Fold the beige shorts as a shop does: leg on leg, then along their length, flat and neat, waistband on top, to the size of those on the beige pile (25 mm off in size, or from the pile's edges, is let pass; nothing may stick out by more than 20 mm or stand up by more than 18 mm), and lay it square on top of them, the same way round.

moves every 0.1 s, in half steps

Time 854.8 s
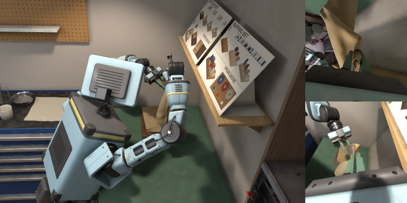C534 R532675574501557582585456529005e529694471 L529706594570540441571476567020e422708653

R500502503511510509500 L495492518512504508500
R501502501507506507500 L497494511508502503500
R500500500503502503500
L500500500501500501500
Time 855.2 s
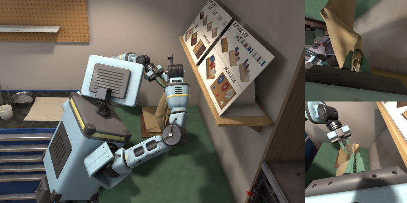C534 R532675574502553585588459524005e531696468 L528705596568545442572474564020e423707652

hold
hold
hold
hold
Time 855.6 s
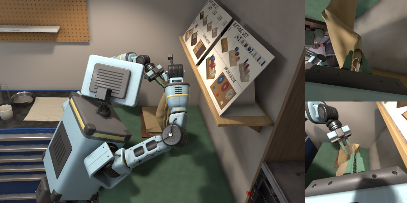C534 R532675574502553585588459524005e531696468 L528705595568545442572474564020e423706652

hold
hold
hold
hold
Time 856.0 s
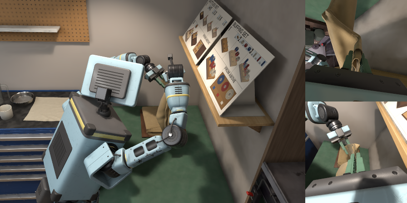C534 R532675574502553585588459524005e531696468 L528705595568545442572474564020e423706652

hold
hold
hold
hold
